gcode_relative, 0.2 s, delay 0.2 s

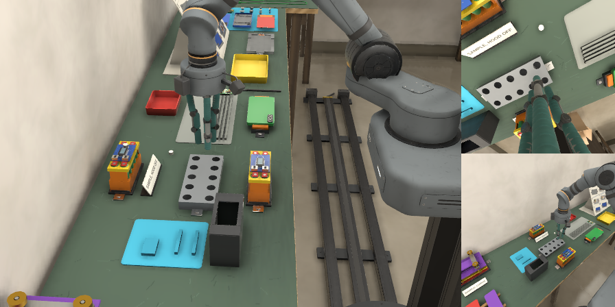R 525 -101 86, -2 0 -100, 27 -96 -1, 26. Base. Camera 388 1011 762, 6 -84 -54, -100 -7 0

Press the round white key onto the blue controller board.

G91 G1 X36.8 Y-21.9 Z-12.2 A0.0 B0.3 C-10.2 S25.7
